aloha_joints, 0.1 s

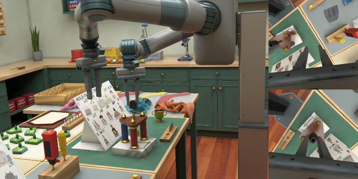R joints 68 0 -86 107 -110 101 165, 414 127 238, -1 -1 -100, 86 50 -1, 32. L joints 109 53 -122 119 92 -70 -142, 521 302 313, 0 0 -100, 41 91 0, 39. Torso joints 875. Base. Camera -127 1547 642, 34 -91 -22, -94 -34 -6
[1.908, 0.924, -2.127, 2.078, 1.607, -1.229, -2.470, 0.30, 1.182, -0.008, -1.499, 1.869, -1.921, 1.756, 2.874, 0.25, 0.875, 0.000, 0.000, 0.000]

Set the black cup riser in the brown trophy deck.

[1.908, 0.925, -2.127, 2.079, 1.606, -1.228, -2.471, 0.30, 1.172, -0.006, -1.507, 1.865, -1.936, 1.745, 2.870, 0.17, 0.875, 0.000, 0.000, 0.000]
